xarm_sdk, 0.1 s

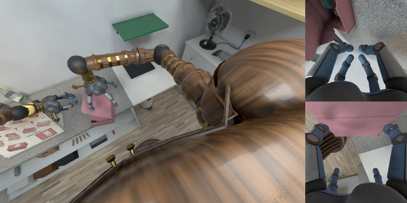R 573 73 237, 0 0 -100, 43 -90 0, 193, tips 0 -106 179, 106 0 179, 0 106 179, -107 0 179. L 741 309 150, 35 -68 -64, -30 57 -77, 28, tips 0 24 179, 24 0 179, 0 -24 179, -24 0 179. Base. Camera 94 -29 849, 40 -24 -88, -51 -86 0
right.set_servo_cartesian([572.9, 72.9, 237.0, 179.7, 0.1, 25.4])
right.set_gripper_position(840)
right.move_thumb(0.0, -106.4, 179.1)
right.move_index(106.0, 0.3, 178.8)
right.move_middle(0.2, 106.4, 178.6)
right.move_ring(-106.5, 0.0, 178.8)
left.set_servo_cartesian([740.9, 309.3, 150.3, -130.1, 0.1, -152.4])
left.set_gripper_position(121)
left.move_thumb(0.0, 23.5, 178.8)
left.move_index(23.5, -0.2, 178.8)
left.move_middle(-0.1, -23.9, 178.7)
left.move_ring(-23.9, 0.2, 178.7)
base.move(0.0, 0.0, 0.0)

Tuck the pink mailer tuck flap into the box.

right.set_servo_cartesian([576.5, 77.8, 234.7, 179.7, 0.1, 25.6])
right.move_thumb(0.0, -106.3, 179.1)
right.move_index(106.1, 0.3, 178.7)
right.move_middle(0.2, 105.9, 178.5)
right.move_ring(-106.4, 0.0, 178.5)
left.set_gripper_position(122)
left.move_thumb(0.0, 23.6, 178.8)
left.move_index(23.0, -0.2, 178.4)
left.move_middle(-0.2, -24.0, 178.6)
left.move_ring(-24.0, 0.2, 178.7)
base.move(0.1, 0.0, 0.0)
